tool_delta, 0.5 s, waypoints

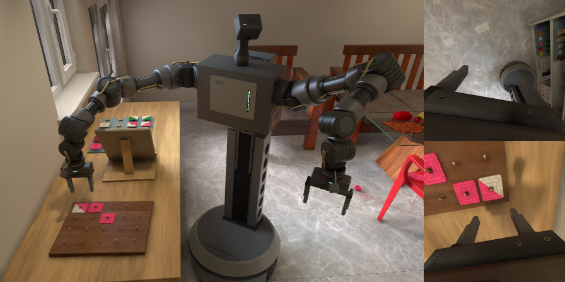R -522 866 1064, 0 100 0, -100 0 -8, 68. L 373 718 813, 0 100 0, -88 0 47, 110. Base. Camera 947, 1 51 86, 100 -1 0

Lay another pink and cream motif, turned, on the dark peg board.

R317570500501500484500 L500500500 B500500500
